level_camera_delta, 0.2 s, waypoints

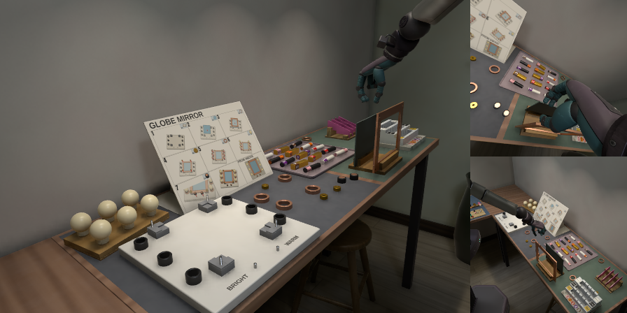R 421 174 1070, 1 100 -1, -56 1 83, 25, tips 15 27 125, 24 66 125, 6 67 125, -10 40 66, -21 39 60. Base. Camera 436, -2 31 95, 100 6 0

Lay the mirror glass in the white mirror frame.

R525518564501481501499t500500500i500500500m500500500r500500500l499500500 B500500500
